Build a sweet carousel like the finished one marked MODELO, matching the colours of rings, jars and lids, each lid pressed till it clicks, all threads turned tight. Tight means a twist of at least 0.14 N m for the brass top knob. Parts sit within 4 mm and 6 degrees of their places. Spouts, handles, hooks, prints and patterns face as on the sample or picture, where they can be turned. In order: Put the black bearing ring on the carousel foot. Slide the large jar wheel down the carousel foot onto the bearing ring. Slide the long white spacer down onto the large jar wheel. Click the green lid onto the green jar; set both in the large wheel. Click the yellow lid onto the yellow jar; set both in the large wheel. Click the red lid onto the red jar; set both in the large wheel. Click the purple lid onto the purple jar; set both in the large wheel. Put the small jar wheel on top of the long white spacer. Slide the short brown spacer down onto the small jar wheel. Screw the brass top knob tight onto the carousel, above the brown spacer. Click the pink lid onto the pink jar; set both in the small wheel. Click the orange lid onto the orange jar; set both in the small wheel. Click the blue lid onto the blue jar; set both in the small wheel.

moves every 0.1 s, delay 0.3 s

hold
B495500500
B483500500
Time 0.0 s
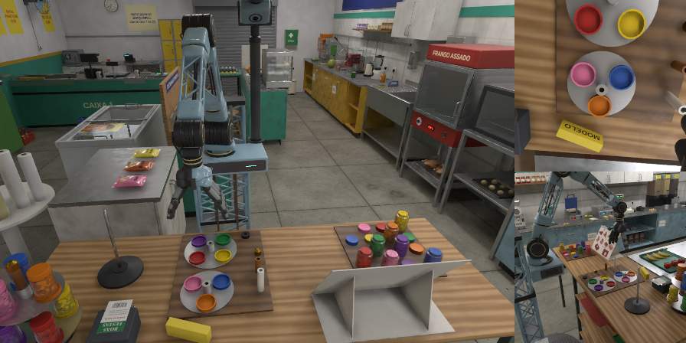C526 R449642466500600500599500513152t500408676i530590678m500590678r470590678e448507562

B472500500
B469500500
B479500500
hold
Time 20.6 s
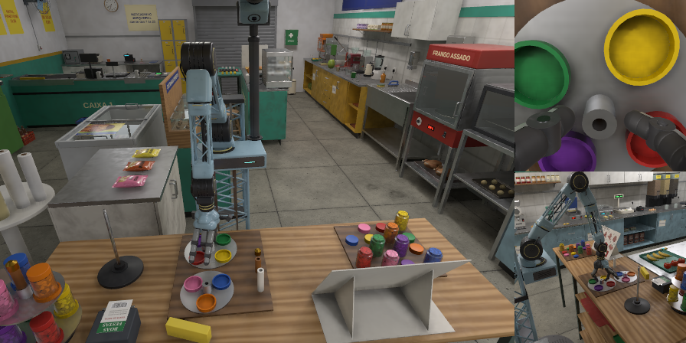C526 R449709505500600500479500402043t500465676i530625657m500532678r470625657e449529538

Rt500504500m500496500
Rt500504500m500496500
Rt500504500m500496500
Rt500504500m500496500
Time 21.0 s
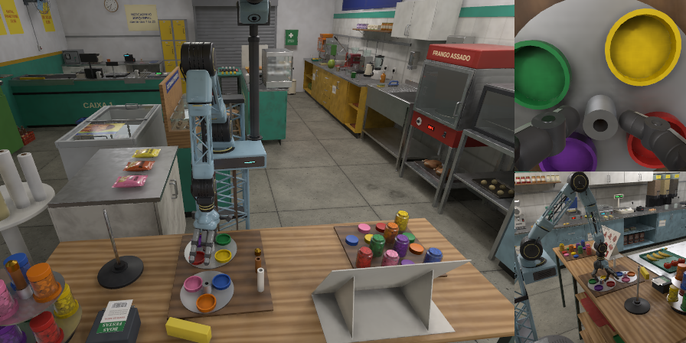C526 R449709506500600500479500402035t500469675i530625657m500528678r470625657e449529538

Rt500504500m500496500
Rt500504500m500501500
Rt500503499i500499501m500494498r500499501
R500498499t500510496i500494505m500482493r500494505
R500496499t500517493i500493506m500470487r500493506
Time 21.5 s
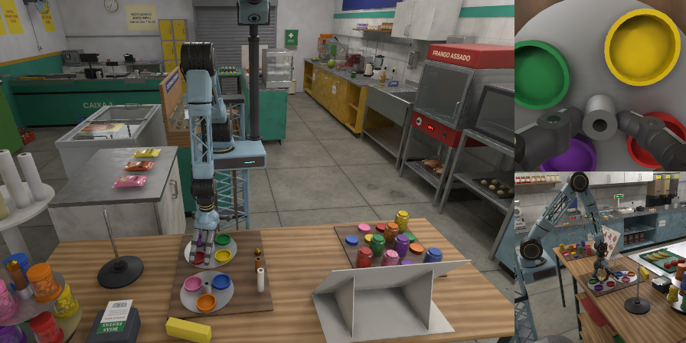C526 R449709506500600500479500402027t500474676i530625657m500525678r470625657e449529538

R500489500t500519492i500492506m500469486r500492506
R499479500t500520493i500492506r500492506
R494464498500499500500i500492506m500470487r500492506
R487451496500497500500i500492505r500492505
R476443493500490500500i500492505r500492505e477469546
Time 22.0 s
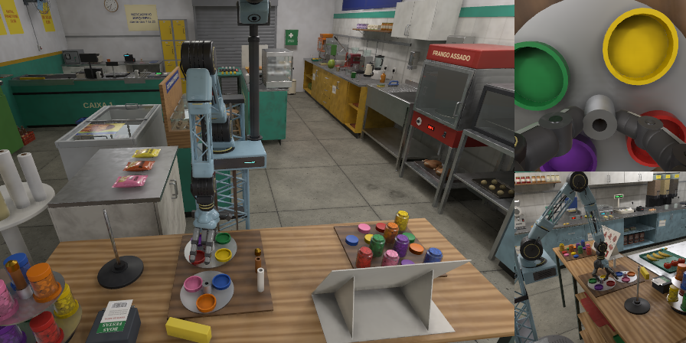C526 R449707505500600500479500402023t500475675i530617663m500522677r470617663e449528539

R466441490500483500500i500492505r500492505e471472547
R459443488500476500500i500492505r500492505e471478544
R458446487501472500500i500492505r500492505
R458447487501470500500i500491504r500491504
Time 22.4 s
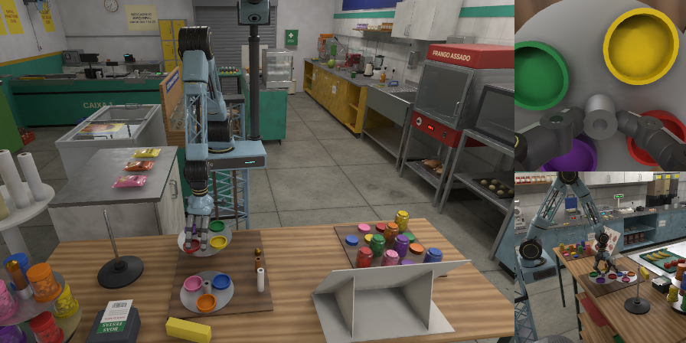C526 R441684503500600500492500400023t500475675i530607670m500522678r470607670e442514559

R456446485500469499500
R453446485500468499500i500495502m500469486r500495502
R452446485500467500500
R453448484500467500500
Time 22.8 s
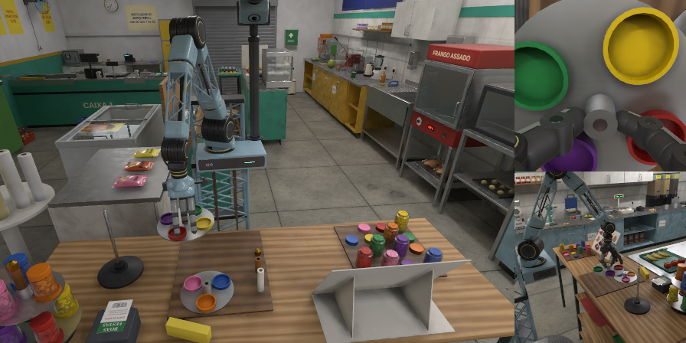C526 R426666498500600501527501404023t500476675i530598675m500522678r470598675e435509571

R453448483500468500500
R449452483500468500500
R446458481500468500500
R441471479500469500500
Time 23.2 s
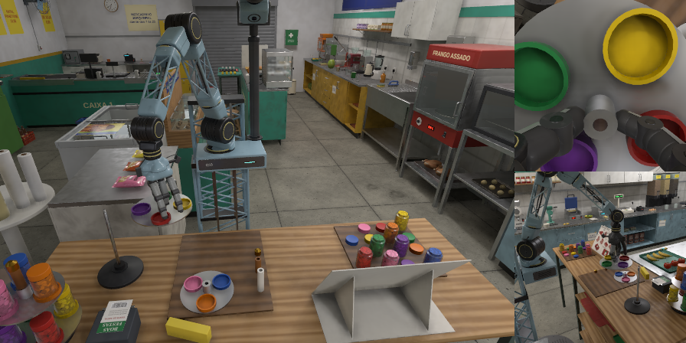C526 R405642492501600501571500430023t500476675i530595676m500522678r470595676e428505582

R438485477500472500500
R441500479500479501500
R448509481500486501500
R462511486499493501500
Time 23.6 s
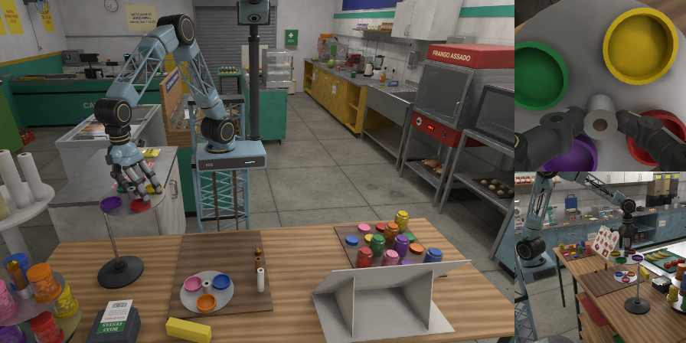C526 R381629484501600501594499466023t500476675i530595676m500522678r470595676e418509580

R475509490
R488505496499499501500
R497500498
hold
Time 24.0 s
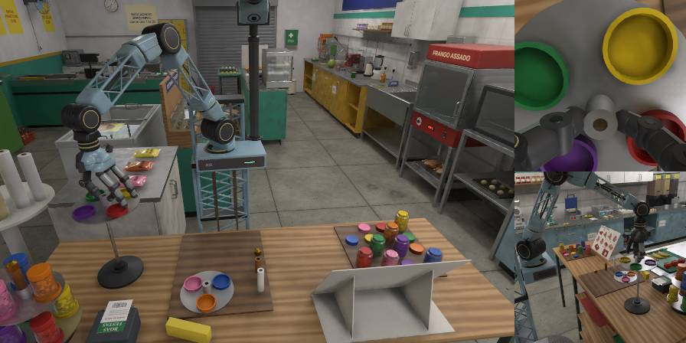C526 R365633478501600501598499479023t500476675i530595676m500522678r470595676e408515574

hold
hold
R501499501500501500500
R501501501500502500500
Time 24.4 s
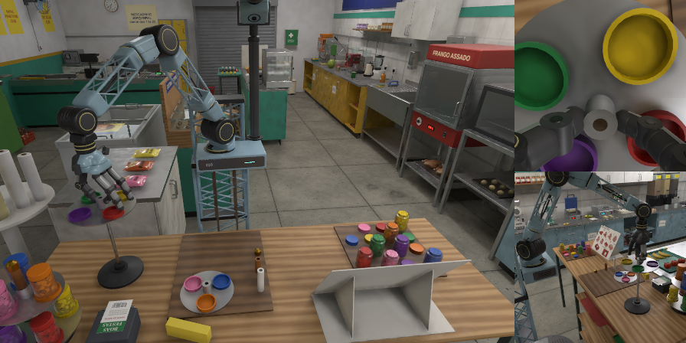C526 R363634477500600501598500480023t500476675i530595676m500522678r470595676e406516572

R502503501500502500500
R501504500
R501504500
R500504501
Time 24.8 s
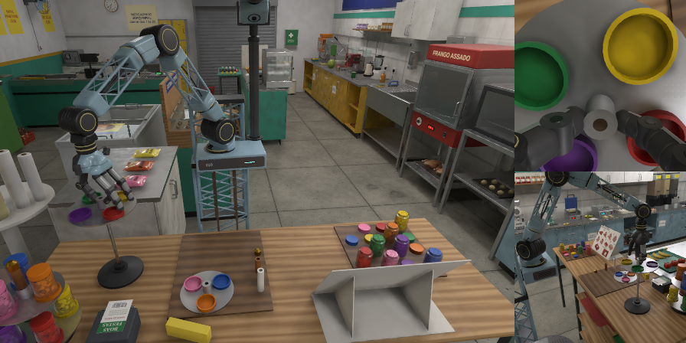C526 R363635478500600501598500478023t500476675i530595676m500522678r470595676e407516572

R500505501
R500505500
R501505500
R501504500
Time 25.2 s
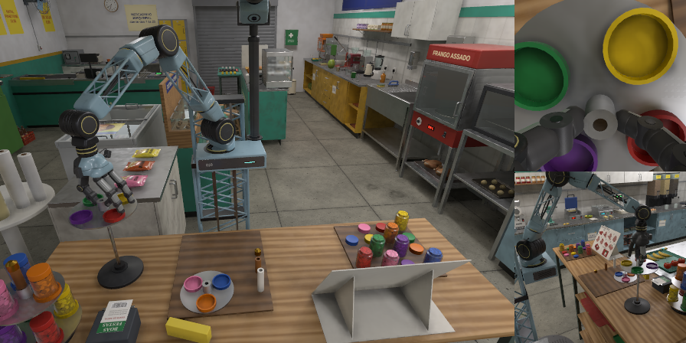C526 R364637478500600501597500478023t500476675i530595676m500522678r470595676e406516572

R500503501
hold
hold
hold
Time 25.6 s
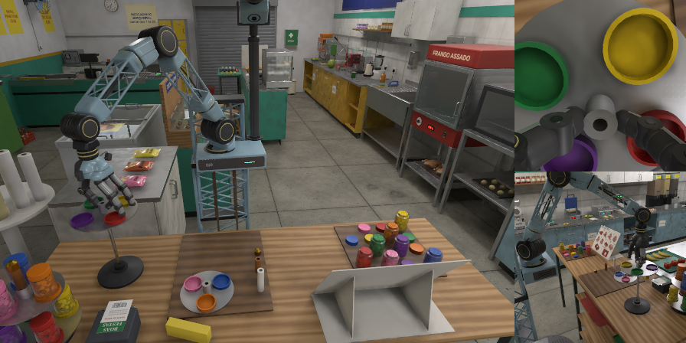C526 R364640477500600501597500478023t500476675i530595676m500522678r470595676e405517570

hold
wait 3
R500505501
R500514500t500518493m500470487
R500523500498500500500
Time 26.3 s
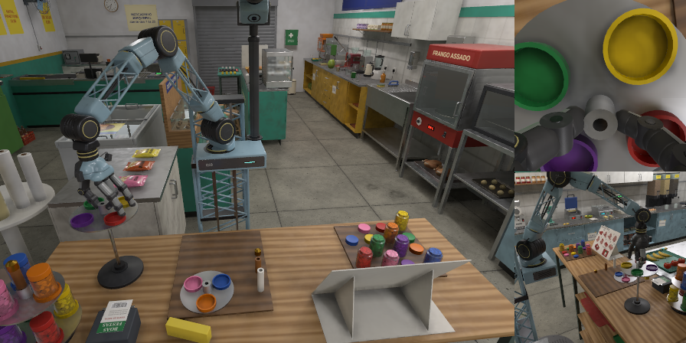C526 R364640477500600501597500478023t500476675i530595676m500522678r470595676e405517571

R499527500495500501500
R500529503488500503500m500471488
R500530504481500504500
R501529505477500505500
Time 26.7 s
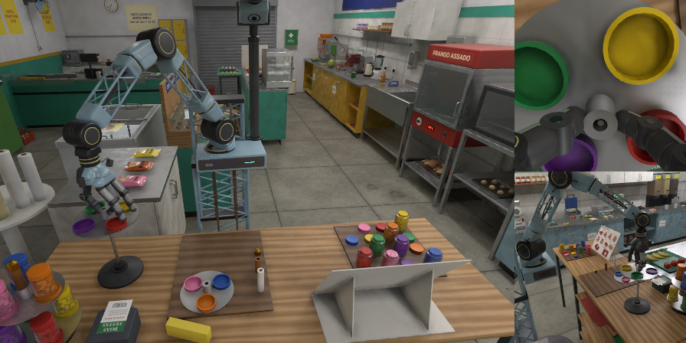C526 R363649477500600498597500478023t500476675i530595676m500522678r470595676e403519569

R500528504477500505500
R500528503479500505500
R500530503481500504500
R500533502488500503500
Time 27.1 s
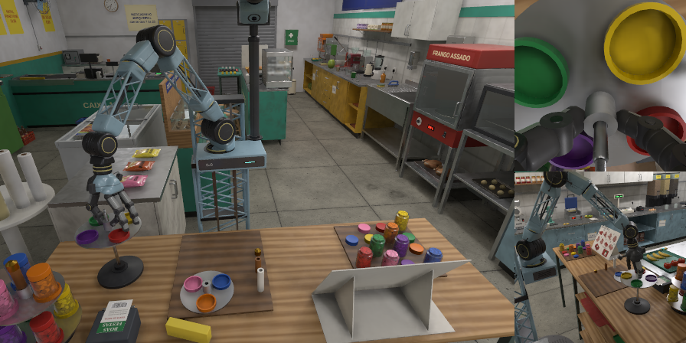C526 R364661478494596471597500478023t500476675i530595676m500522678r470595676e402516576

R500535501
R501538500
R500539500499500500500
R500539500
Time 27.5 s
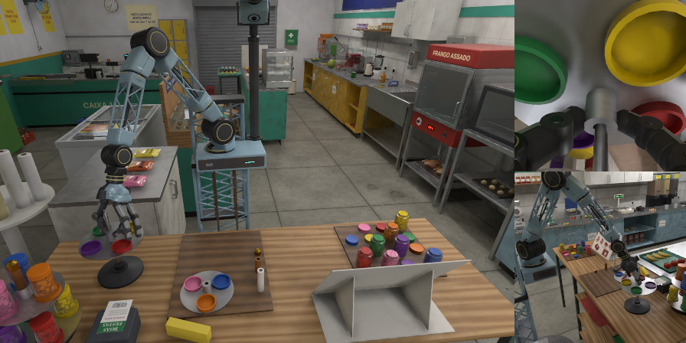C526 R364672479490589456597500478023t500476675i530595676m500522678r470595676e395519577

R500539500
R501535500
R500528501
R500518501
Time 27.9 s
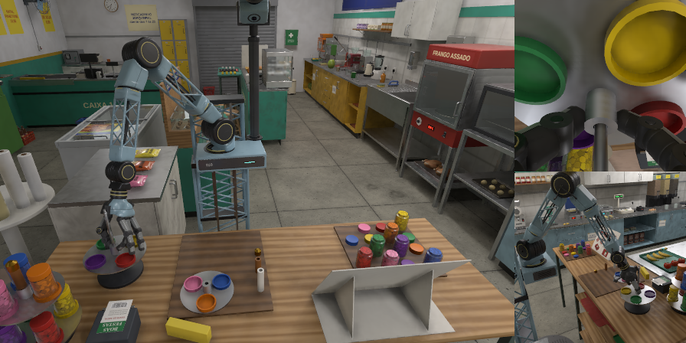C526 R364691478490589455598500478023t500476675i530595676m500522678r470595676e387530566

R500510500
hold
R500500500
hold
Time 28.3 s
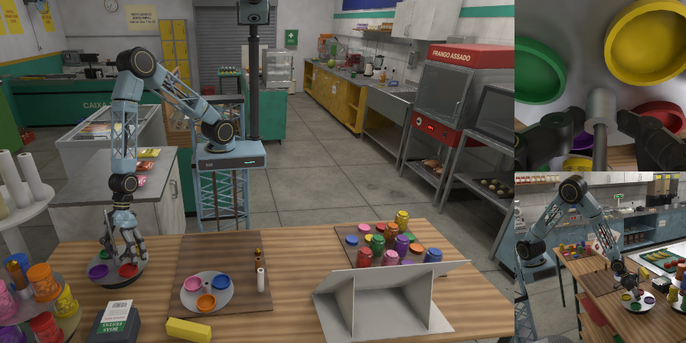C526 R363700479490589455597500478023t500476675i530595676m500522678r470595676e384536561

hold
Rt500509497m500484494
Rt500501500m500498500
R501499501t500499500m500501500
R501497502
